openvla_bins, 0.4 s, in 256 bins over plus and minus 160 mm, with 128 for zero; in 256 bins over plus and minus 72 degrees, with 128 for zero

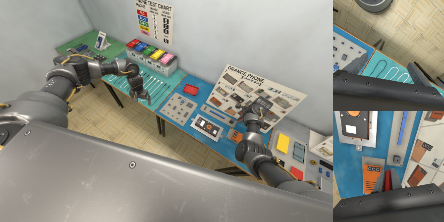R 519 66 802, 0 49 87, 24 -85 47, 16. L -179 -67 823, 0 51 86, -97 -22 13, 110. Base. Camera 840, 0 -51 -86

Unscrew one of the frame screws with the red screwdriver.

128 129 127 128 128 128 1 128 129 127 128 128 128 255 101 128 126
